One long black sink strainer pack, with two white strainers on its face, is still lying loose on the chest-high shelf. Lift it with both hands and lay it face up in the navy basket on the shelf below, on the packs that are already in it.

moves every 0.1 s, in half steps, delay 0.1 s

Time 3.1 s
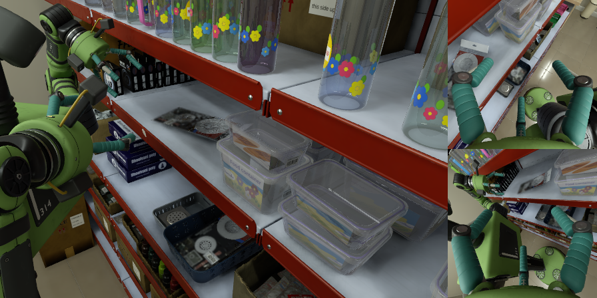C531 R455566366510530595599502489102e451615289 L441579460577558472497460408102e374600513

hold
R500504500 L500504500
R500512500e500512500 L500512500e500512500
R500526500e500526500 L500526500e500526500
R500542500e500542500 L500540500e500542500
R500556500e498556500 L500556500e500556500
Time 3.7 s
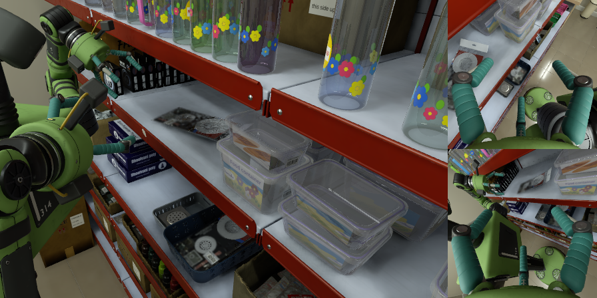C531 R455568366510530595599501489102e451618289 L441581460577558472497460408102e374604513

R500562500e496562498 L500562500e500564500
R500562500e498562498 L500562500e500562500
R500562500e498562500 L500562500e500562500
R500558500e500558500 L500558500e500558500
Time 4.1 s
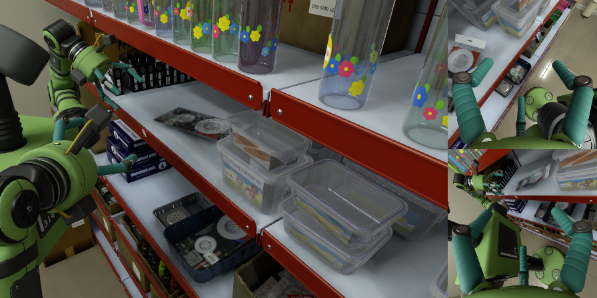C531 R455578366510530595599502489102e450628289 L441591460577558472497460408102e374613513

R500556500e500556500 L500558500e500558500
R500556500e500556500 L500558500e500558500
R500554500e500554500 L500556500e500556500
R500554500e500554500 L500552500e500552500
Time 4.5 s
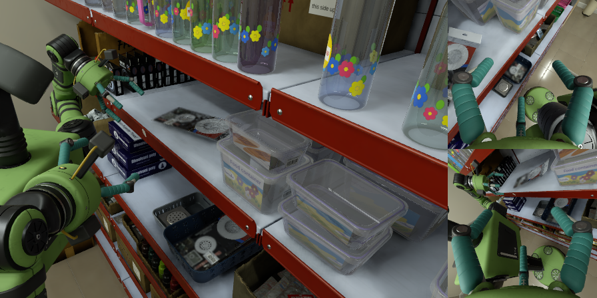C531 R455587366510530595599502489102e450637289 L441600460577558472497460408102e374622513

R500554500e500554500 L500552500e500552500
R500552500e502552500 L500550500e500550500
R500556500e502554500 L500556500e500556500
R500558500e502558500 L500560500e500560500
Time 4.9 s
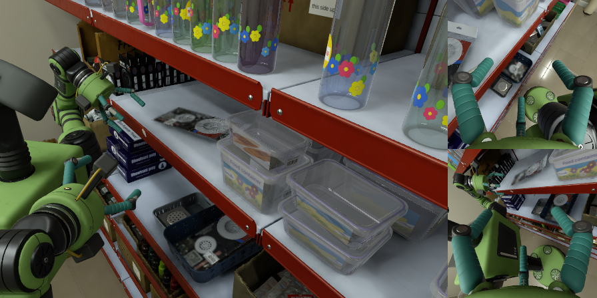C531 R455595366510530595599501489102e450645289 L441608460577558473497460408102e374630513

R500562500e500562500 L500564500e500564500
R500560500e500562500 L500562500e500562500
R500556500e500556500 L500556500e500556500
R500546500e504546502 L500546500e500546500
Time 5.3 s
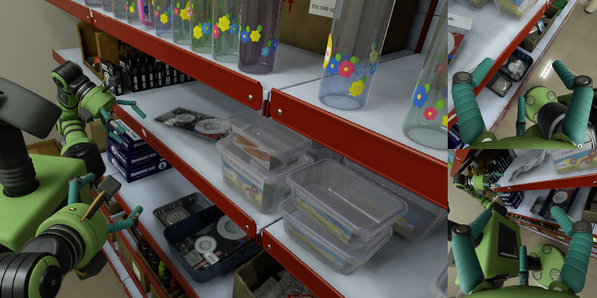C531 R455604366510530595599502489102e450655289 L441617460577558472497460408102e374640513

R500532500e504532502 L500532500e500532500
R500518500
hold
hold
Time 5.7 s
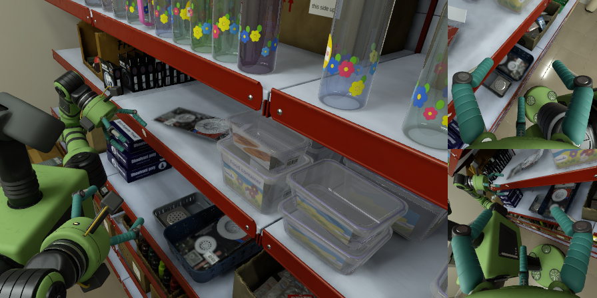C531 R455609366510530595599502489102e451658289 L441622460577558472497460408102e374644513

hold
hold
R490492535502506506460 L525502538508488503460
R479482570503512512460 L551504575517476507500
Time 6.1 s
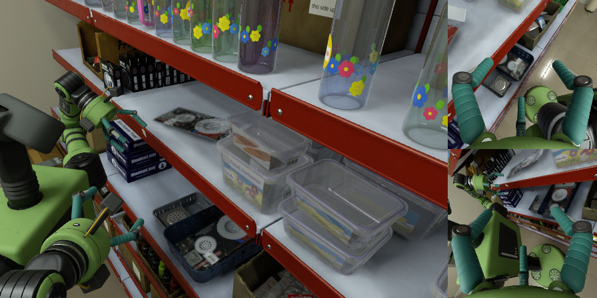C531 R455609366510530595599502489098e451658289 L442622461577558474498461408102e374644513

R471476600505516516460 L572506607523466508500
R472474614505518518470 L581508619527462510500
R476478618505518516500 L583510621529458510500
R478482618505518512500e542414551 L584510616529458510500
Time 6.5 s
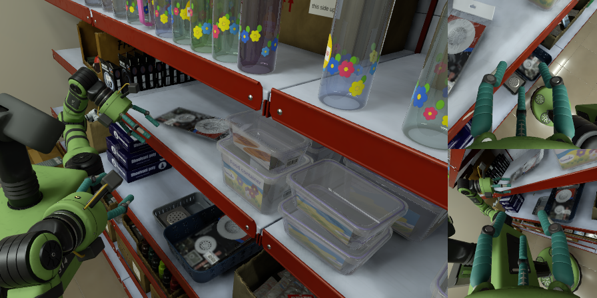C531 R451606383516529594597511480062e456647293 L453623477576565496517473405062e375637513

R484488619505518508500e540412561 L586508612529458510500
R490494621502516502500e539414571 L586508608527458510500
R501498622500516498500e538420578 L586508604527456512500
R506504620498514494500 L583510598527456512500
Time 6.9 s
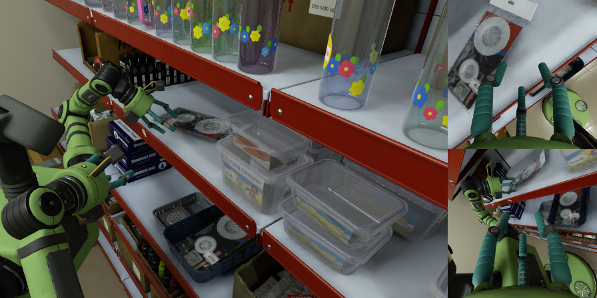C531 R449604401524529593595514471050e462634303 L467625494570568521539488409062e380627514

R514510617497514490500 L581508591527458512500
R522516615495512486500 L578508585527458512500
R530524612491510483500 L574506579527458512500
R536530608488508479500 L569506573525458514500
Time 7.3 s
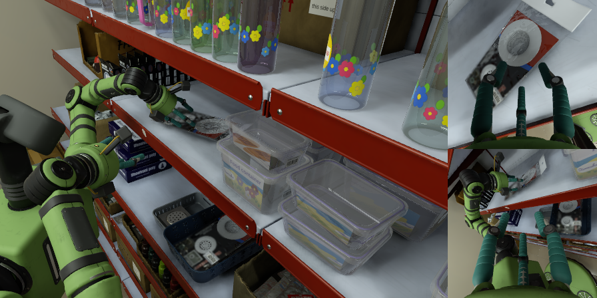C531 R452606419531530590593507465050e466624317 L479626508557568546559504420062e391615513

R541536605484508475500 L565504564525458514500
R547540601482506471500 L562502556523458516500
R553544597480504469500 L557500546521458517500
R559548592478502467500 L553498538521458519500
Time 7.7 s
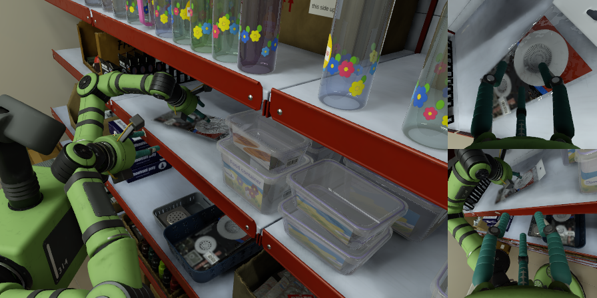C531 R459612435538533586592491462050e468620330 L488626517538566565575519437062e405602509

R564554590476500466500 L548498529519458519500
R568556585471500464500 L544494521518458521500
R572560581469498462500 L539494511514458521500
R569558573469496464500 L534492504511462519500
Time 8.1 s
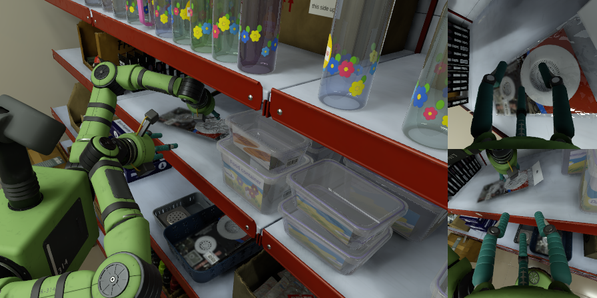C531 R469620449545538581589469465050e469619340 L495626521514562577584533458062e421591500

R552546553478496473500 L524494498507472514500
R532526530487498483500
hold
hold
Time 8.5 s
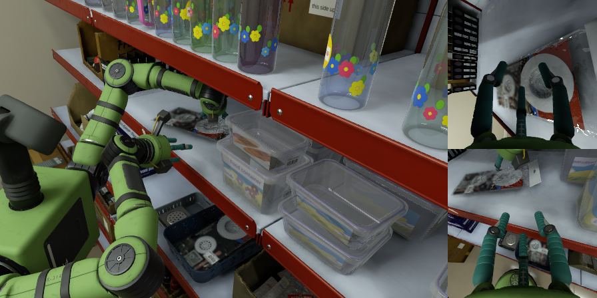C531 R476626455548540578585456470050e468619346 L499625521501560580587540469062e430588494

hold
hold
R502502500
hold
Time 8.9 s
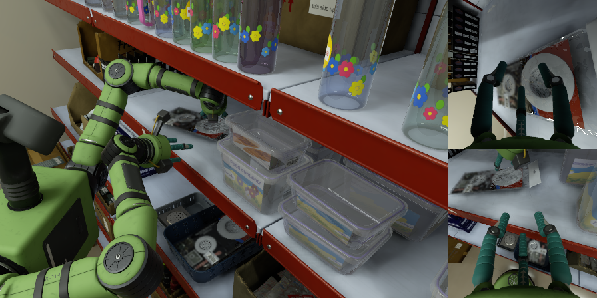C531 R476626455548540578585456470050e468619346 L498625521501560580587540469062e430588494

L498502498
L496506496
L496510494
L494512494
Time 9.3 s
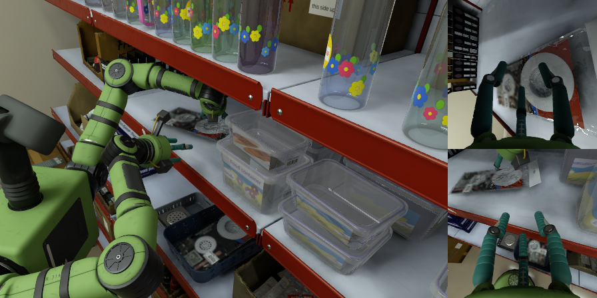C531 R475626455548540578585456470050e468619346 L498626521501560580587540469062e430588494

L494512494
L494512494
L496512496
L498512498
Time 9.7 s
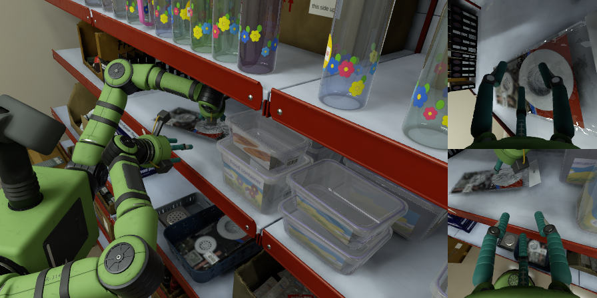C531 R476626455548540578585456470050e468619346 L497627520501560580587540469062e430588494

L500512498
L500512500
L500512500
L500512500
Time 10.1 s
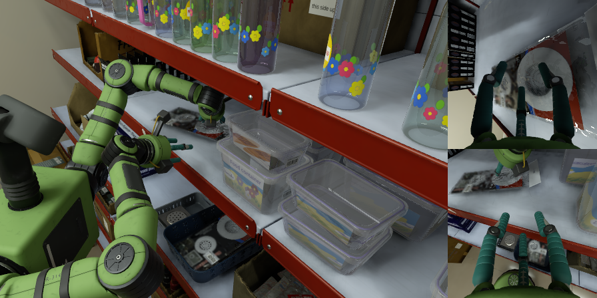C531 R476626455548540578585456470050e469619346 L497629520501560580587540469062e430589495

L500512500
L502512500
L502512500
L500512500
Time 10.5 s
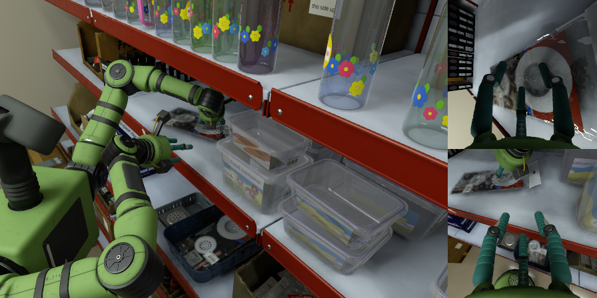C531 R476626455548540578585456470050e468619346 L497631520501560580587539469062e430589495

L500512500
L500514500
L500514500
L500498500
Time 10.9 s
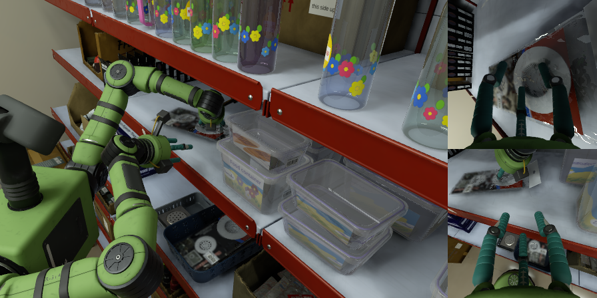C531 R475626455548540578585456470050e468619346 L497632520501560580587539469062e430590496

hold
hold
hold
hold
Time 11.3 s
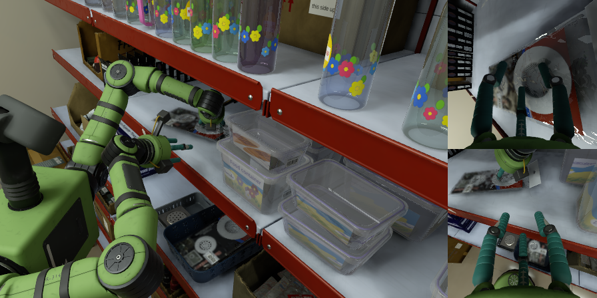C531 R476626455548540578585456470050e468619346 L497632520501560580587539469062e430590495

hold
hold
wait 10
L502502500500504502500
L502504496500510502500
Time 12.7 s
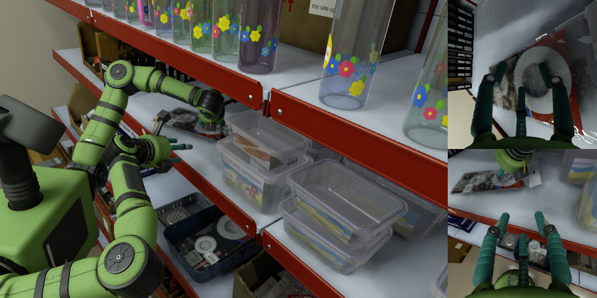C531 R476626455548540578585456470050e468619346 L497632520501560580587540469062e430589495

L505506492502522502500
L507504485502534502500
L509502481502544500500
L510502477502548500500
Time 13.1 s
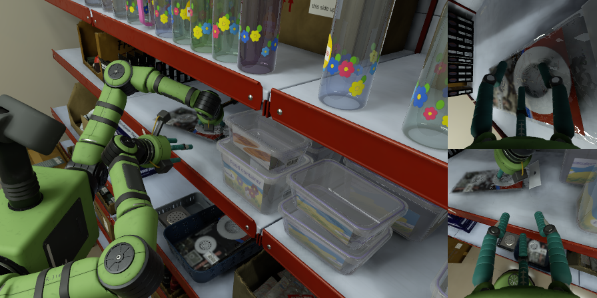C531 R476626455548540578585456470050e469619346 L498632518510559580582541460062e426590498

L512502475500550500500
L512502475500552500500
L512502475502552500500
L512502475502552500500
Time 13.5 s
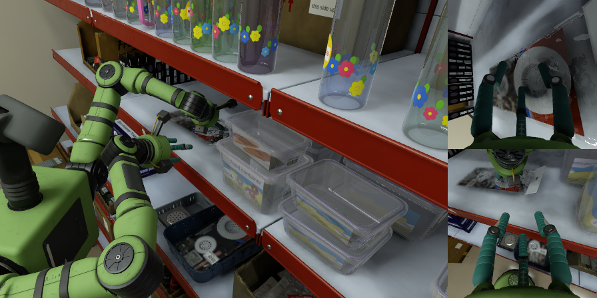C531 R475626455548540578585456470050e469619346 L499632515531559575569541440062e418595503

L512502475502550500500
L512502475502550500500
L512502475502550500500
L510502475500552498500
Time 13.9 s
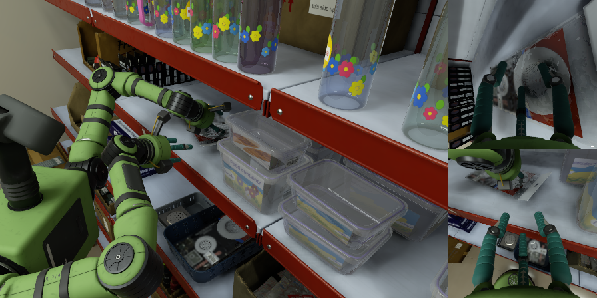C531 R475626455548540578585456470050e469619346 L501632511550558565550542424062e411602509

L510502475500552498500
L510502473500552498500
L512502473502552498500
L512500473502552498500
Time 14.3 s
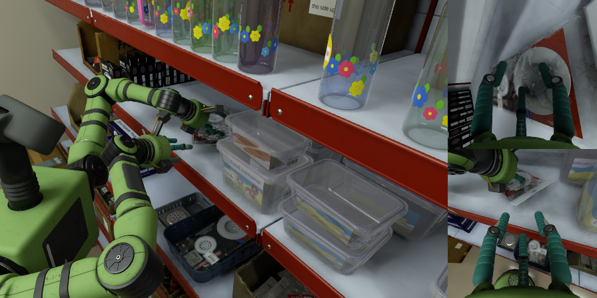C531 R475626455548540578585456470050e469619346 L502632507567557548528541413062e403611514

L512500473502552498500
L510502473500550498500
L508502473500550498500
L508502475500550498500
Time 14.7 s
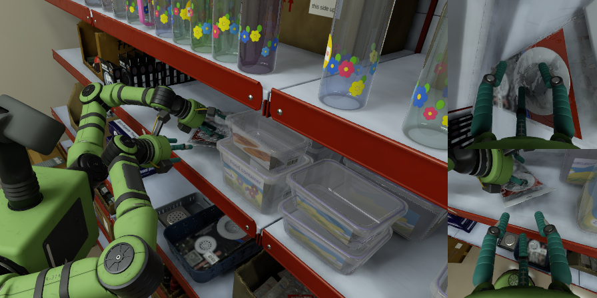C531 R475626455548540578585456470050e469619346 L504632503578556529503542409062e397618516

L508500475500552498500
L508500475500552498500
L508500475500552498500
L508502475500550498500
